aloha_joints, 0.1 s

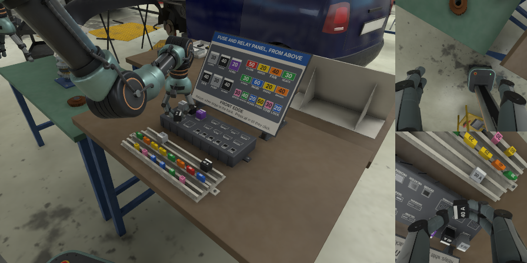R joints 14 17 82 19 -97 -103, 490 -339 961, -1 5 -100, -19 98 5, 21, tips 0 -19 144, 12 19 146, -12 19 146. L joints 22 21 92 21 -114 91, 514 360 1084, 0 0 -100, 0 -100 0, 126, tips 0 75 145, 12 -74 147, -12 -74 147. Torso joints 931. Base. Camera -226 -625 1442, 78 23 -59, 29 -96 1
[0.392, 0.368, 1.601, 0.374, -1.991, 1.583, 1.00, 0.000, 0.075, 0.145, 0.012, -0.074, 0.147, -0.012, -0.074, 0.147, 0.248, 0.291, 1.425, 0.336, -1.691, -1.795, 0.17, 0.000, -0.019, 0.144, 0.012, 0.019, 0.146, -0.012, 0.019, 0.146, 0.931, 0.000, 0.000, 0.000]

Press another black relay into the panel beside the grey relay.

[0.393, 0.369, 1.601, 0.375, -1.991, 1.583, 1.00, 0.000, 0.075, 0.145, 0.012, -0.074, 0.147, -0.012, -0.074, 0.147, 0.340, 0.219, 1.321, 0.250, -1.700, -2.210, 0.05, 0.000, 0.011, 0.128, 0.012, -0.005, 0.136, -0.012, -0.007, 0.134, 0.931, 0.000, 0.000, 0.000]
